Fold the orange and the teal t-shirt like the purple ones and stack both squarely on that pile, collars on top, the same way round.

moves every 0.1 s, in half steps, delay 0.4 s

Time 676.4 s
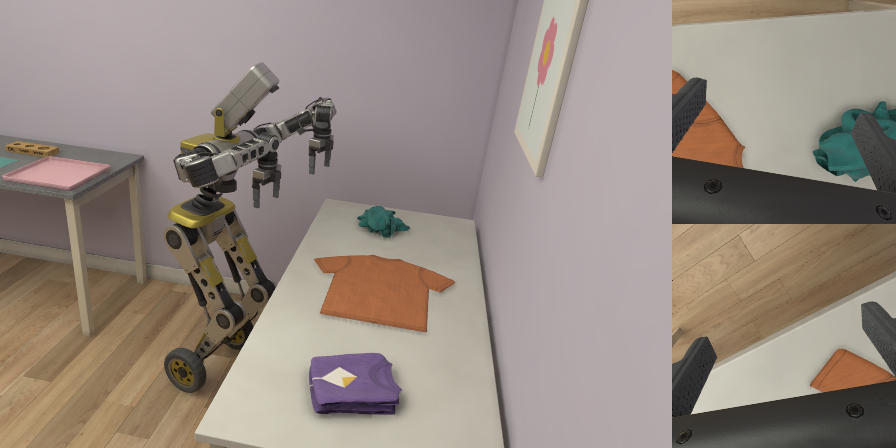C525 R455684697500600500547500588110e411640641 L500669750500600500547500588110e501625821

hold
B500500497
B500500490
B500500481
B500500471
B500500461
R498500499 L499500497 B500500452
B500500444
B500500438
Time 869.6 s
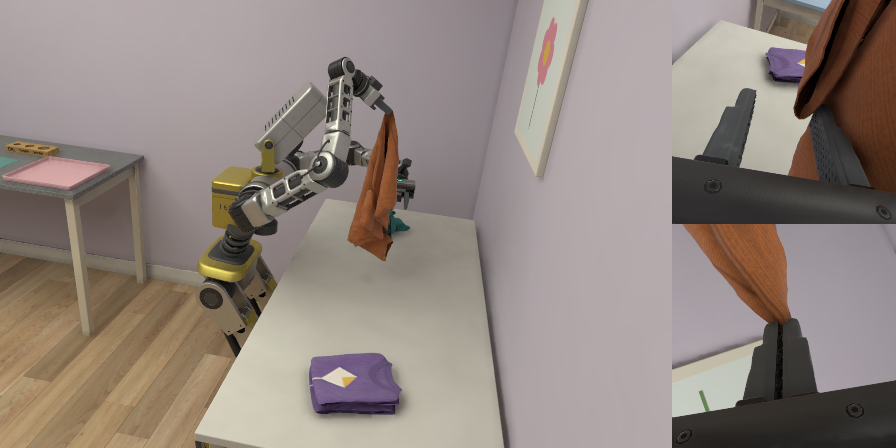C525 R550586660572555542462480590002e506615595 L565662655490524403401500510042e530655768

hold
hold
hold
hold
L498500499500500500460
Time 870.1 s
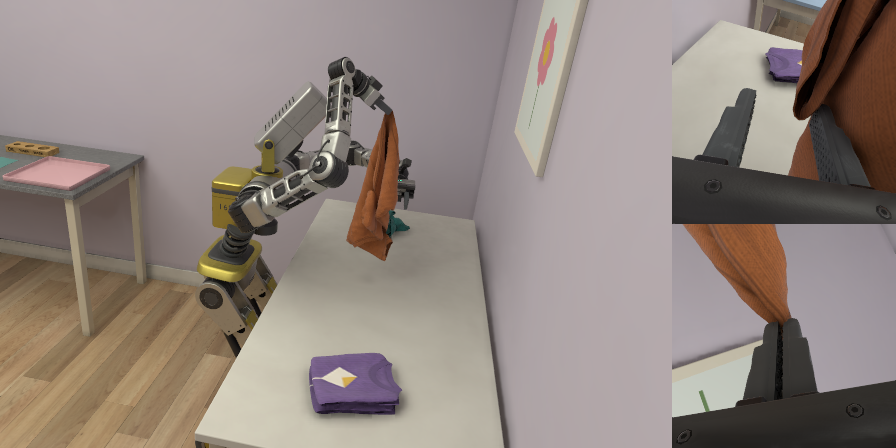C525 R550586660572555542462480590002e506615595 L565662655490524403401500510042e530655768

L489502491500500500460
L481504485500500500462
L480504486
L483502493
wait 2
L500500500
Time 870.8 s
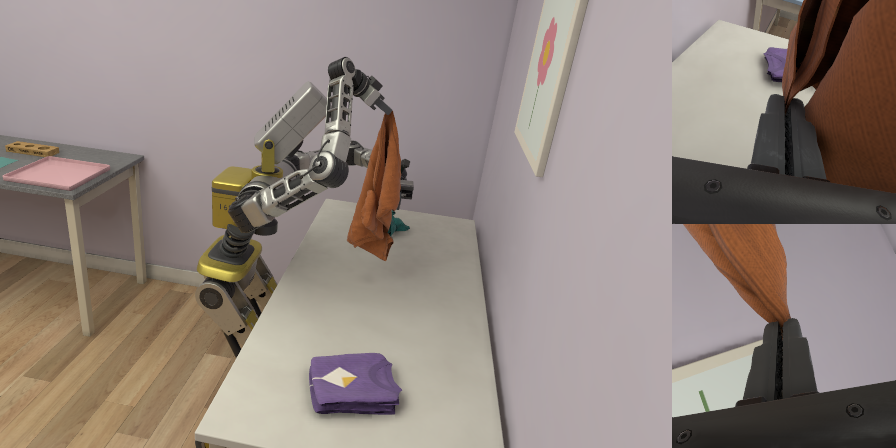C525 R550586660572556542462480590002e506615595 L563662653490524403401500510002e531655768

hold
hold
hold
hold
hold
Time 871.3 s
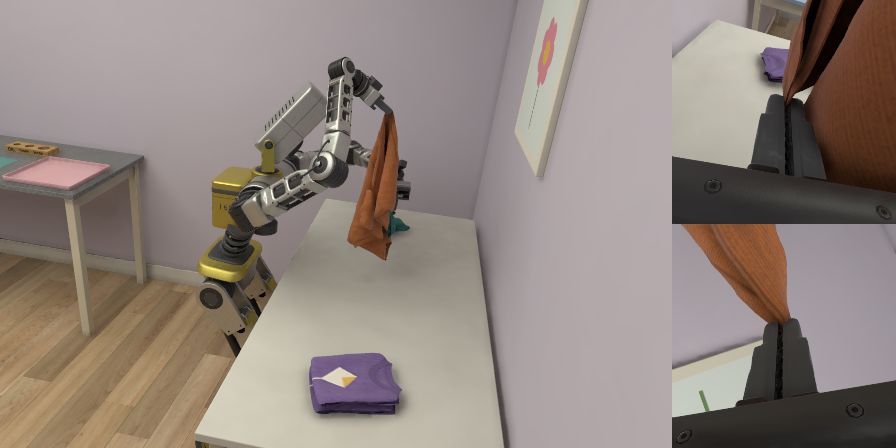C525 R550586660572556542462480590002e506615595 L561663652490524403401500510002e530655768

hold
hold
hold
hold
hold
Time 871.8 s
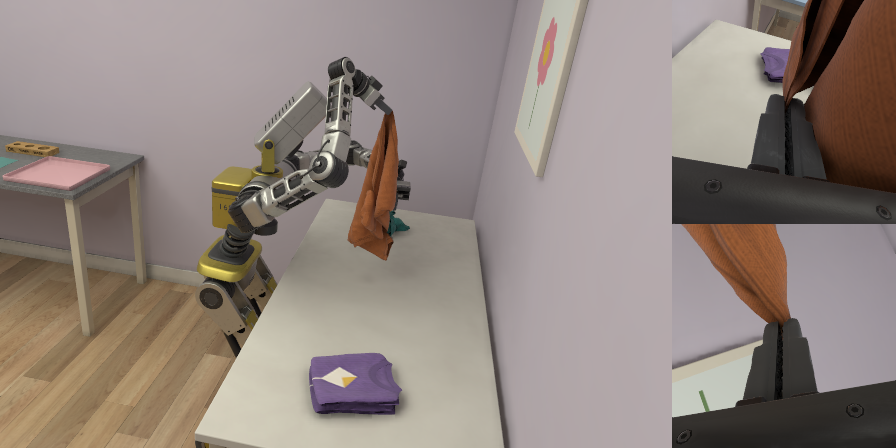C525 R550586660572556542462480590002e506615595 L561663652490524403401500510002e530655768

hold
hold
hold
hold
hold
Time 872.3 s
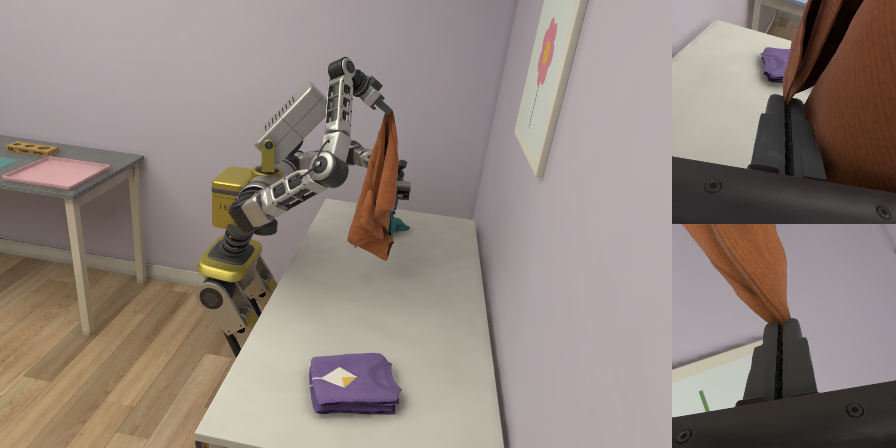C525 R550586660572556542462480590002e506615595 L561663652490524403401500510002e530655768

hold
hold
hold
hold
hold
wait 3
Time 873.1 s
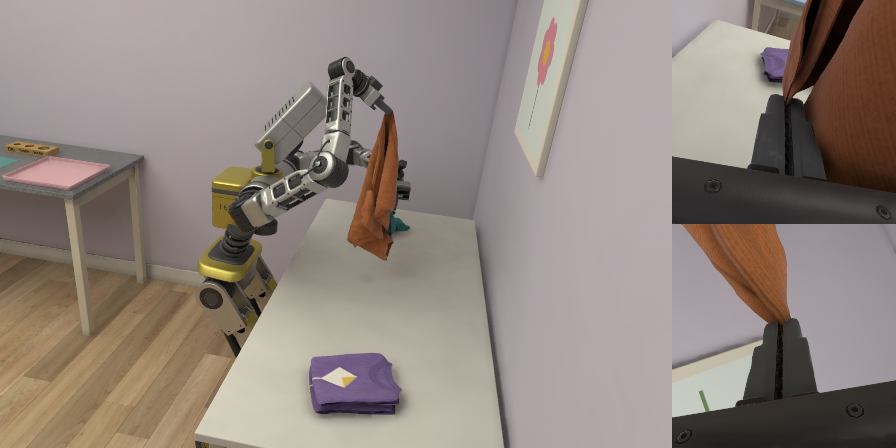C525 R550586660572556542462480590002e506615595 L561663652490524403401500510002e530655768

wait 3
R499502502501500503500 L505500503500500496500
R498502503502500504500 L511500509502500492500
R500502504504498505500 L518500513505500491500
R501504505506498506500 L522500515503500490500
R500506507507498508500 L523500516505500487500
R498506511508498509500 L528498519506500485500e496486502
R497506512510498510500 L531498522507502481500
R497508512512496511500 L534498524508502479500
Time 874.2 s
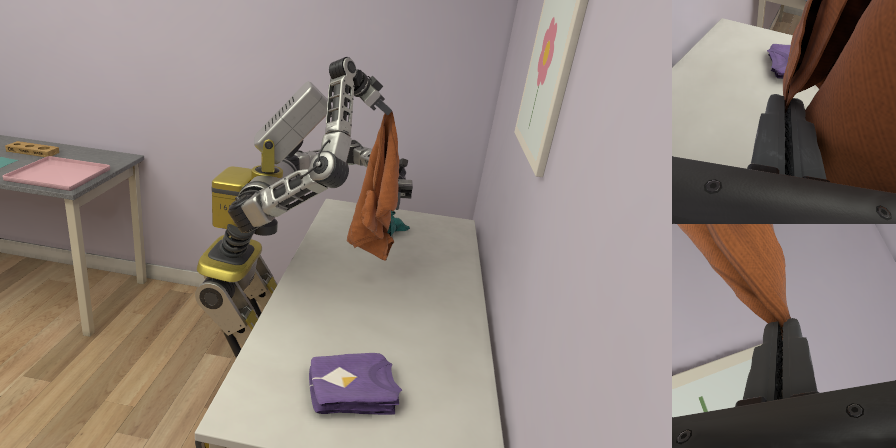C525 R549587661570557544462477590002e506615596 L564663654492526404401505510002e530654768

R498508515514496512500 L537494528509500477500
R497510517514496515500 L539492532510500475500
R494510522515494518500 L542492536512500472500
R495510525518494517500 L544492537511500469500
R495512525520494518500 L542488536511500469500
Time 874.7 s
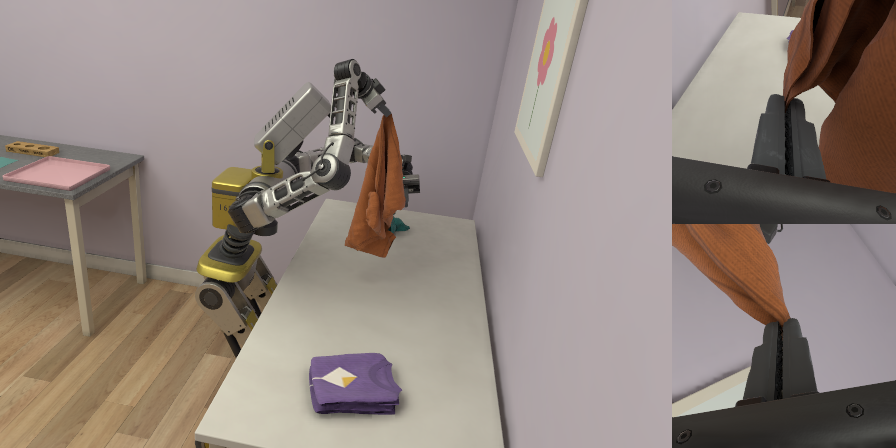C525 R549589664563559551463465586002e508617597 L572662660496533406403521512002e530652768

R495514525517496519500 L540486535513500470500
R493512528517496519500 L539484536513502470500
R493510528517494519500 L537484535511502469500
R495512529517494519500 L536484534513502470500
R494512531515496518500 L533484535513502470500
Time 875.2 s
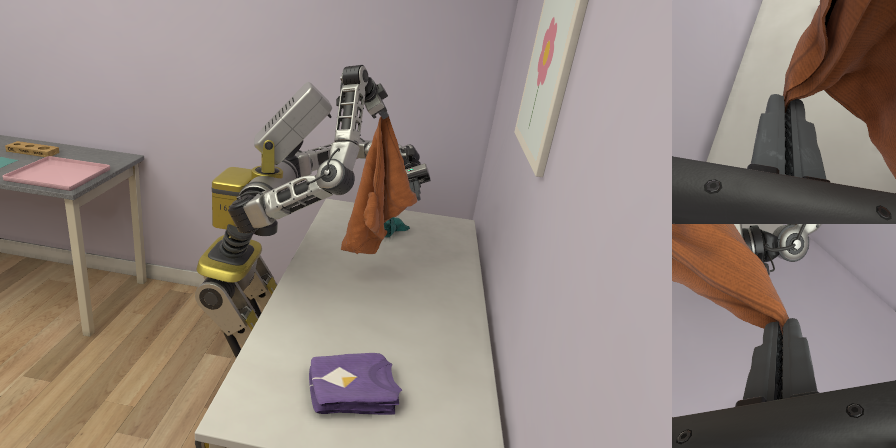C525 R548592670550559563466446577002e511621599 L584660670506542409412545515002e529650769

R491512532513496517500 L529482533512502472500
R491512532513496517500 L528480532513502473500e498482499
R493512533513496517500 L527480529513504473500e496480500
R492512534512496516500 L525480528513504473500e499484497
R491512536509498517500 L524480530515504474500
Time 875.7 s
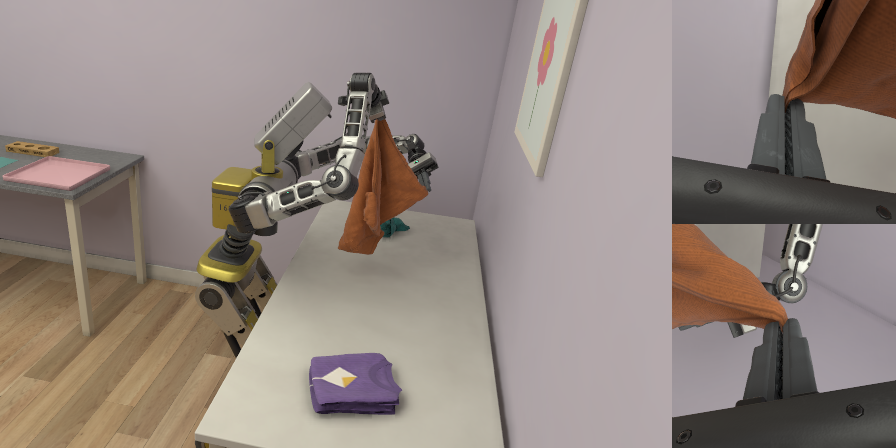C525 R546595678537556574474430566002e515626602 L593655679517549414428566524002e529648769

R491512536509498517500 L522476529517506475500
R491512536509498517500 L521476531517506475500
R489512540507498516500 L521474531518506476500
R487512543505498515500 L519470532517508478500
R485512542505498515500 L517466531517508478500
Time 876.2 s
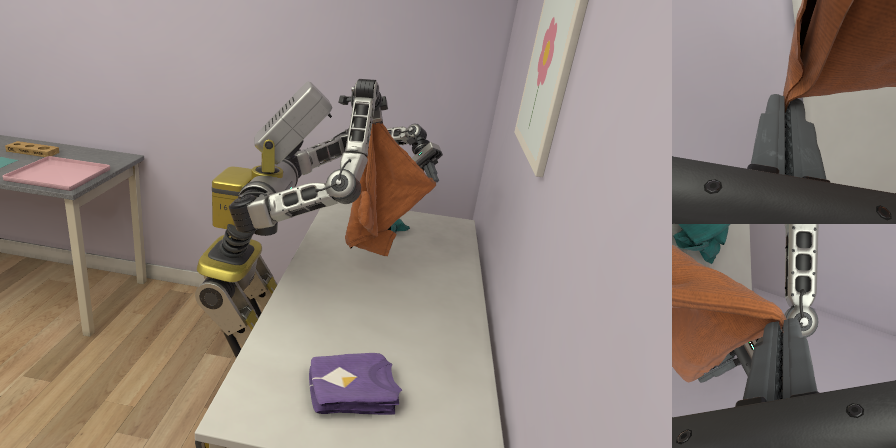C525 R544599688526553581484420558002e518630606 L600649688526554420448578535002e528644768

R487512543503500515500 L517464531517506478500
R485510547503500515500 L514460531519508479500
R483510550504498514500e501506538 L513456533519508479500
R483512550504498514500 L512454532519508479500
R483512550503500515500e497496529 L509452533521508480500
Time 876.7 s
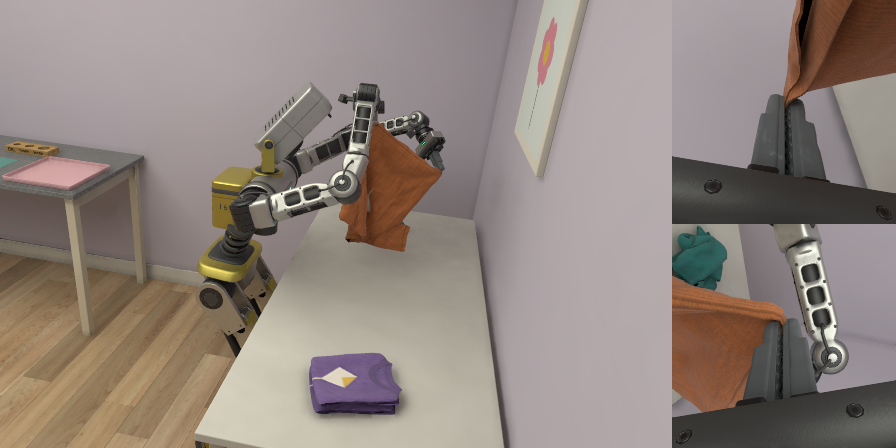C525 R541602699517552584495415553002e519632612 L606641696534560427469580551002e529639766

R483512550501500514500e493486519 L507450532520506481500
R482510547502500513500e493484517 L502450529517506482500
R483510546502500513500e492484518 L498454527517508482500
R485510542502498513500e491484516 L498456524514506483500
R487508539501498510500e489482515 L497458521513504485500
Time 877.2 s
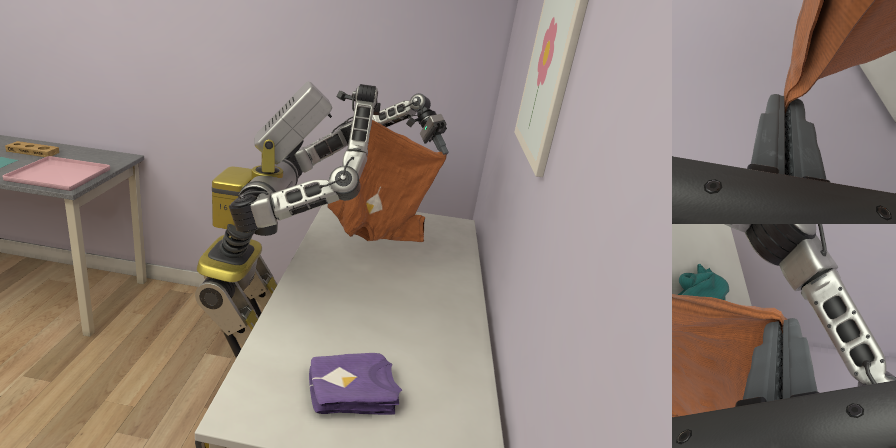C525 R536605712509552585507414551002e519633621 L609629705541565436488573567002e529632761

R487506534502500508500e491484511 L495462520512504486500
R486506531502500508500e491486511 L493466517511504488500
R489506526502500508500e494488510 L492472514508504491500
R491504523501500505500e494490510 L493476512507504492500
R493504519500500504500e494492510 L494480510507502492500
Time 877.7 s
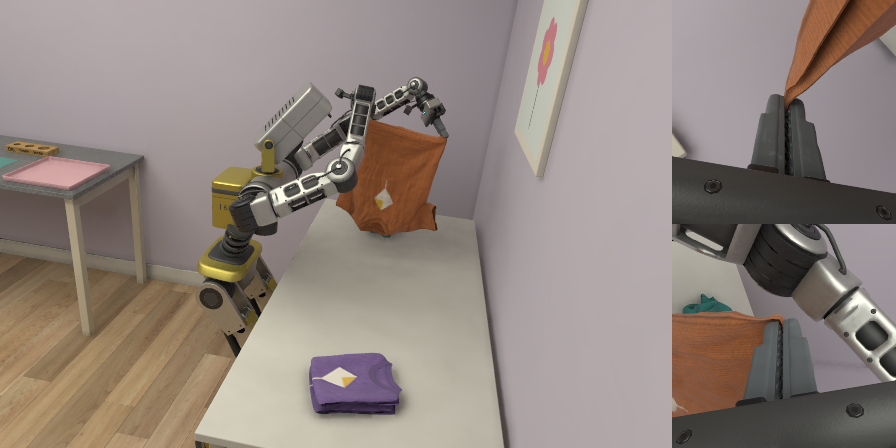C525 R532608724503551586515415550002e517628625 L608616712548567443503564577002e527625757

R495502513501498503500e494492506 L496484507504502493500
R497500505e498496503
R499500502502500501500 L500498500500500500500
hold
R500500500
